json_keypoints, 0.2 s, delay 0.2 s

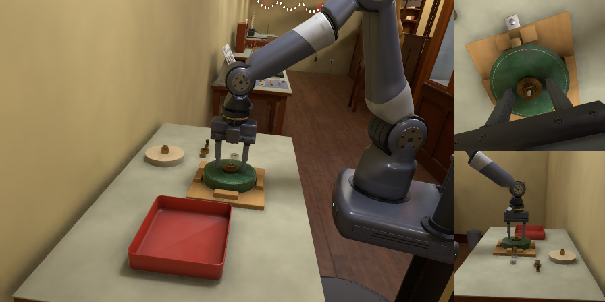R 459 162 65, 0 0 -100, -98 -20 0, 56. Base. Camera 277 889 440, 24 -88 -41, -95 -29 8
{"arm": {"points": [458.6, 161.5, 184.5, 496.2, 169.2, 64.7, 421.9, 154.1, 64.4]}, "base": [0.0, 0.0, 0.000]}

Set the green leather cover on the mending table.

{"arm": {"points": [458.8, 161.6, 180.5, 476.6, 165.3, 60.5, 441.5, 158.2, 60.4]}}
